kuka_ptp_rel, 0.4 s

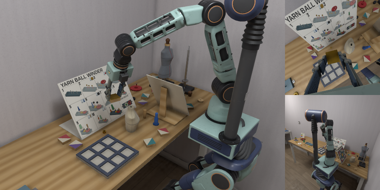R joints -49 16 7 99 -26 60 83, 398 351 264, 37 -10 -93, -26 -97 0, 47. Torso joints 305. Base. Camera -394 1052 832, 58 -66 -48, -74 -67 3

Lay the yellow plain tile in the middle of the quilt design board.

PTP_REL {A1 -4.38, A2 6.52, A3 4.42, A4 0.98, A5 -4.97, A6 -5.19, A7 5.89}
GRIP(36.9)
